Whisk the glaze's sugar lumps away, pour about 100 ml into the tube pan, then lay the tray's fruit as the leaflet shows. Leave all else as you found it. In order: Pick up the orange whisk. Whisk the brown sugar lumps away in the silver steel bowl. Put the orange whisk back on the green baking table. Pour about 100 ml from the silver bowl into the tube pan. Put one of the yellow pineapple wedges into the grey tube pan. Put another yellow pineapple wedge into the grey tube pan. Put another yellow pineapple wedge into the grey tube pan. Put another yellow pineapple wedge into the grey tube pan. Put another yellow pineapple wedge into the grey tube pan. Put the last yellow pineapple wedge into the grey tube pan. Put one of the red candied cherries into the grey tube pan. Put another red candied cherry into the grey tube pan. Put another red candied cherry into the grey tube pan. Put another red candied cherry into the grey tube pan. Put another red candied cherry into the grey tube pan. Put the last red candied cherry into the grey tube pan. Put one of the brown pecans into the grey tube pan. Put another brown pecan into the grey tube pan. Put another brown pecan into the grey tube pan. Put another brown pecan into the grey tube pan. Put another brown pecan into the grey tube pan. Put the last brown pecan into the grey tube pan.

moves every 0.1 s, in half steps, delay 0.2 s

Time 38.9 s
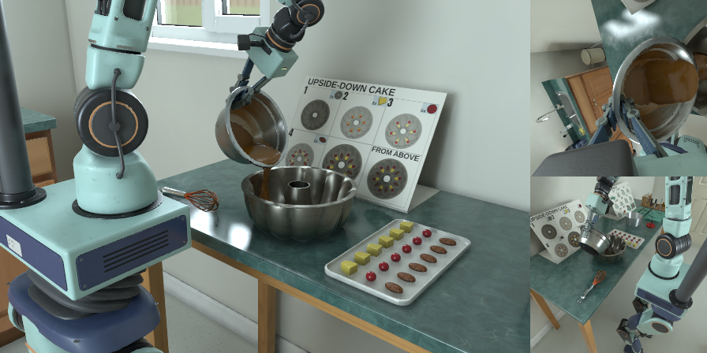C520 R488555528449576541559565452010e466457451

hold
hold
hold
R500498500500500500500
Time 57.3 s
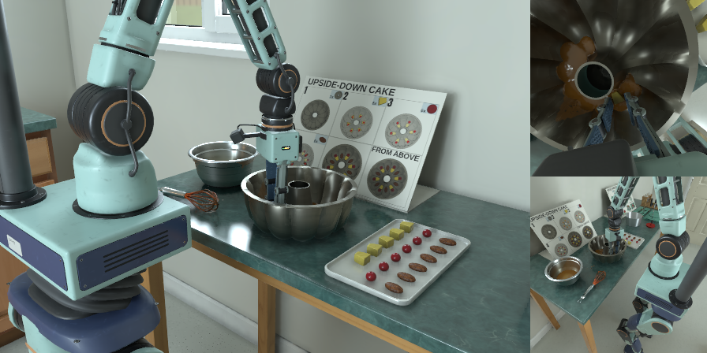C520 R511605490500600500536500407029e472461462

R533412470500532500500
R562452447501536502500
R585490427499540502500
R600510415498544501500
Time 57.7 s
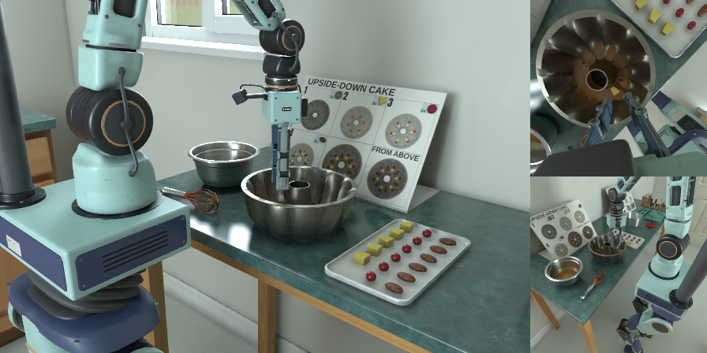C520 R514584487500600500517500402032e459456451

R600514415498544499500
R600514413499542498500
R598522415499542498500
R581544428499540498500e578532502
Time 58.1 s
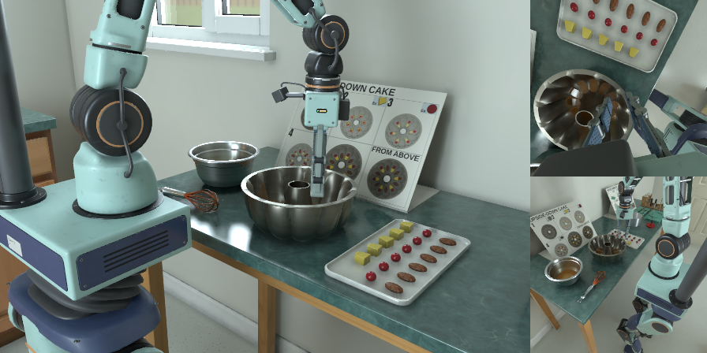C520 R534584471499600500486500401032e469458453

R560564447499538498500
R533562472499528498500
R514546490499516498500
R502522499
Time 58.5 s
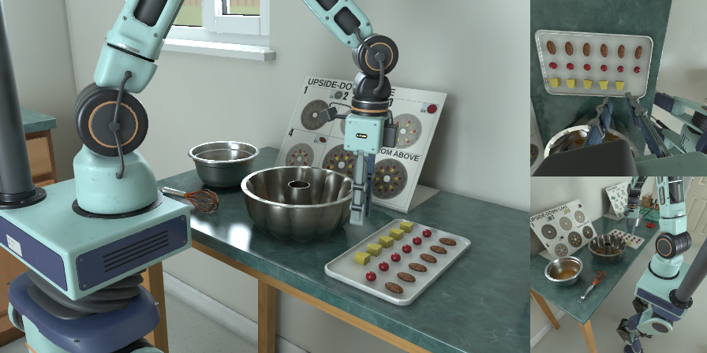C520 R551593456499600501458500409032e486465454

R498508501
hold
hold
R499510498
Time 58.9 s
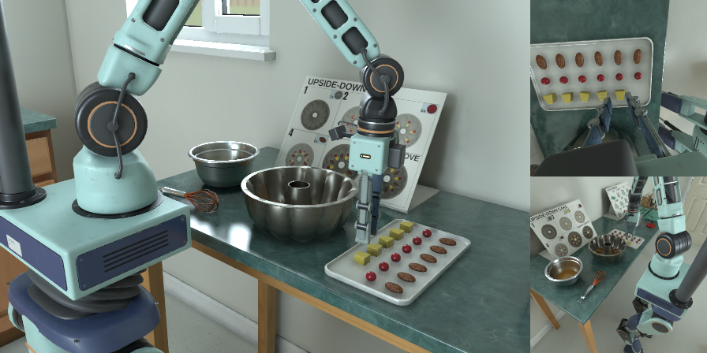C520 R553599454500600501451500413032e490468455

R500522494498502501500
R500536492
R500546492
R501540496
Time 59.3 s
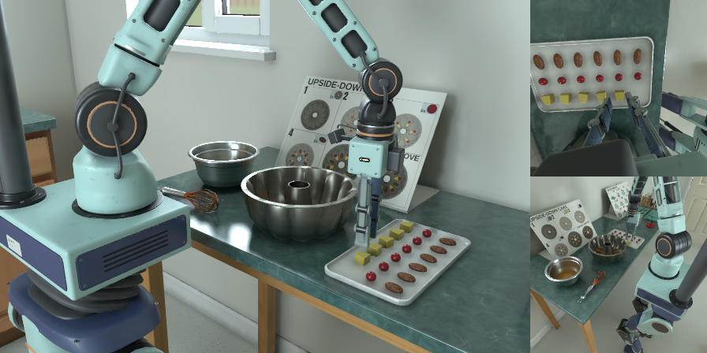C520 R553601454500600500451500413032e491469455

R502528499
R500514500
hold
R500500500
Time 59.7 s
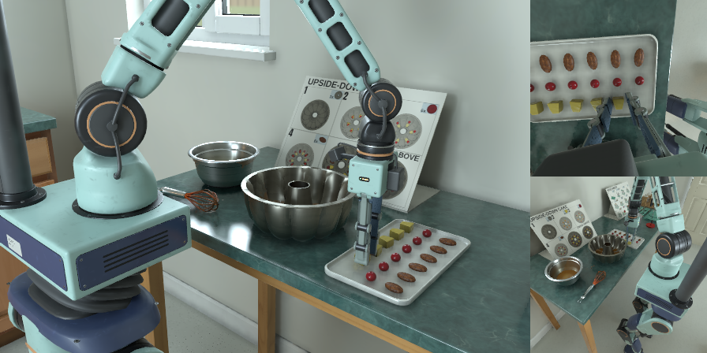C520 R553610453500600500450499413032e497472456

R500500500500500500489
hold
R500500500
hold
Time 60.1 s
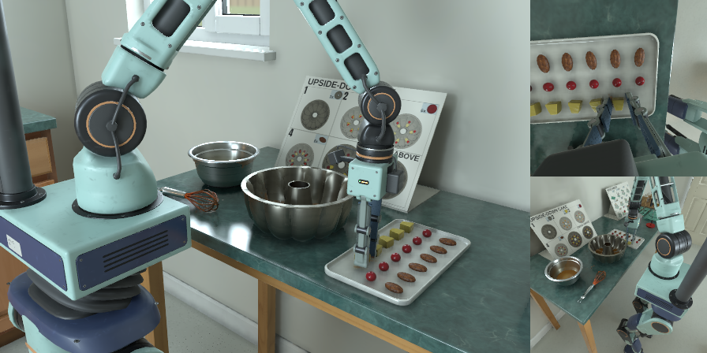C520 R553610452500600500451499413030e497473456

hold
hold
R500484500500504500500
R500464500499508498500
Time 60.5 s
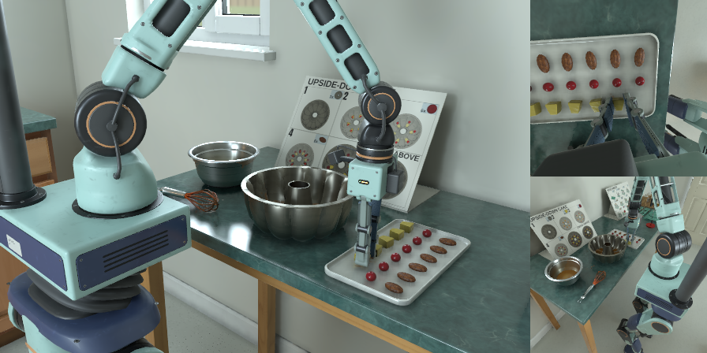C520 R553610452500600500450499413023e497473456

R498434501499516498500
R495410504500526500500
R483398520500534500500
R467400537500542500500
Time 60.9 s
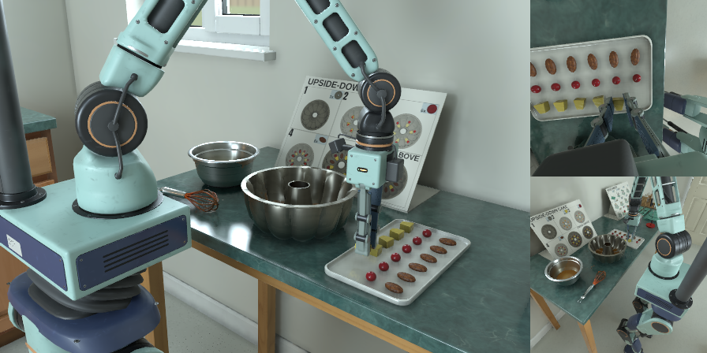C520 R553602452501600499445500417023e492469456

R445428560501546502500
R429460579501546502500
R419482588500542500500
R418490591500540500500
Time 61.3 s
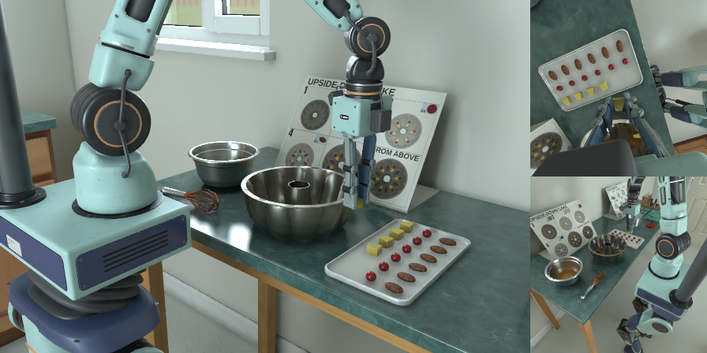C520 R546583460501600500423501436023e475460455

R429502579501538502500
R446516564501532502500
R466526539501522502500
R486528515502512501500
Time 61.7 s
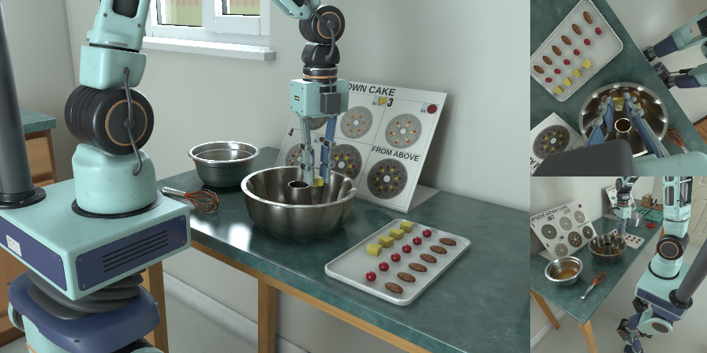C520 R530580478501600499408501461023e463457455

R497520503502506501500
R500508500
hold
hold
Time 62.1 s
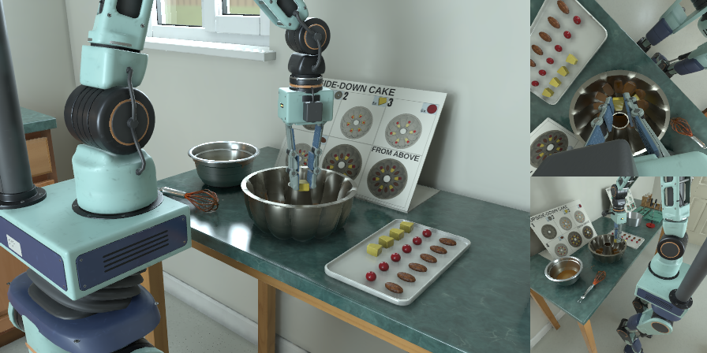C520 R525586483500600500404500472023e463457458

R502512499
R502530499
R500556500500502500500
R502578499
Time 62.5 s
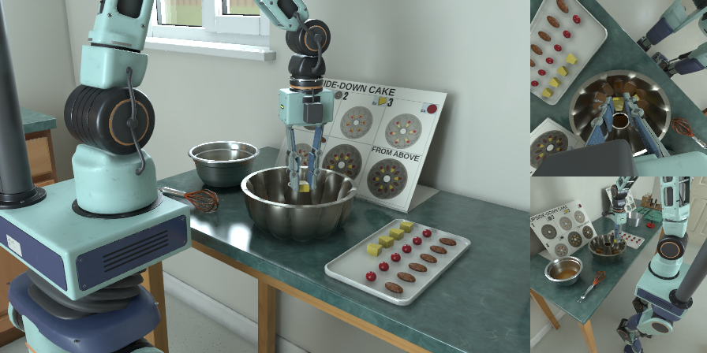C520 R525587483500600500404500472023e464458459

R502580499
R500570500
R500548500
R500530500500500500505
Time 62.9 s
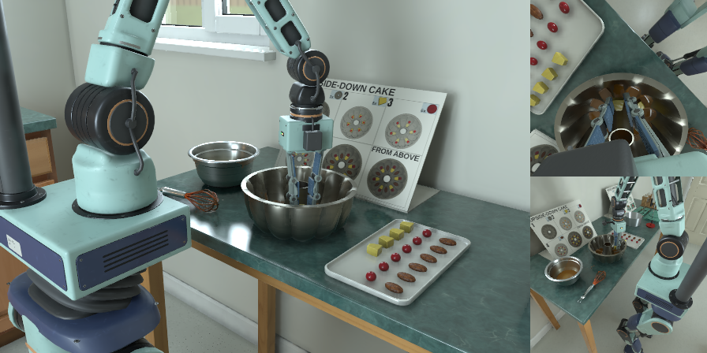C520 R525601483500600500404500473023e473462467

R500514500
hold
hold
hold
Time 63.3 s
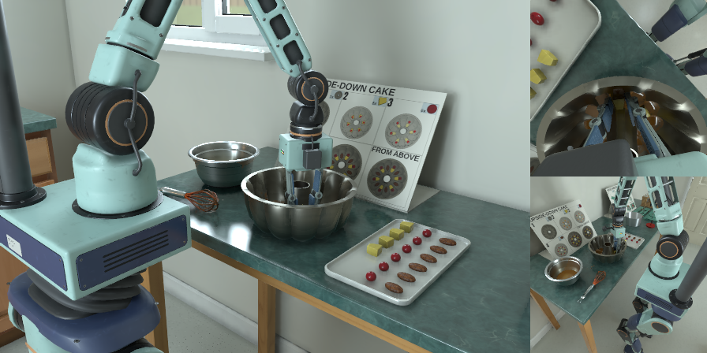C520 R525609483500600500404500473028e478466470

hold
R499482498500498500500
R499460498500494500504
R500424500500490500500
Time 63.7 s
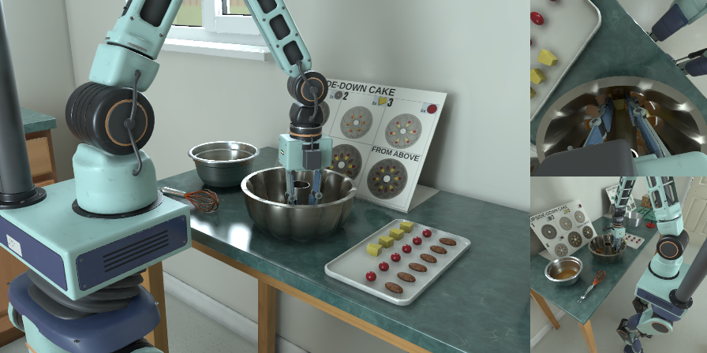C520 R525609483500600500404500473028e478466470

R504398499500486500500
R518394489500482500500
R539414476500478500500
R573456458501476502500
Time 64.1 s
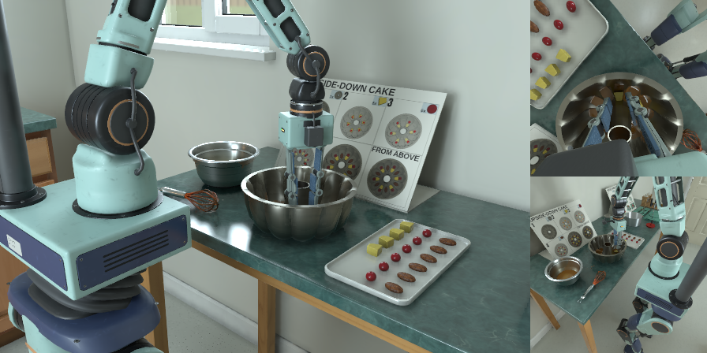C520 R525594483500600500406500467032e468460463

R600494444499474502500
R616516435498472501500
R613524436500472500500
R594546443499472498500
